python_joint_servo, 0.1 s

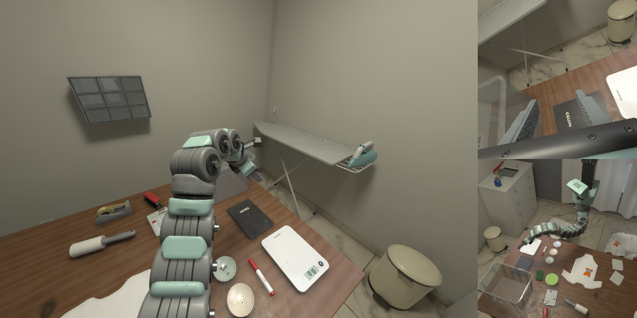R joints -20 33 25 11 -32 -34 -133, 717 -385 1071, 22 -63 -75, -96 0 -28, 63. Torso joints 77. Base. Head -32 29. Camera 297 -48 1432, 74 -46 -49, -53 -85 0
arm.servo_j([-0.343, 0.568, 0.433, 0.197, -0.551, -0.595, -2.322])
arm.gripper.move(0.063)
torso.move(0.077)
base.move(0.000, 0.000, 0.000)
head.move(-0.561, 0.508)

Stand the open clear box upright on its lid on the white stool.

arm.servo_j([-0.345, 0.567, 0.435, 0.198, -0.548, -0.596, -2.324])
base.move(0.049, 0.009, 0.000)
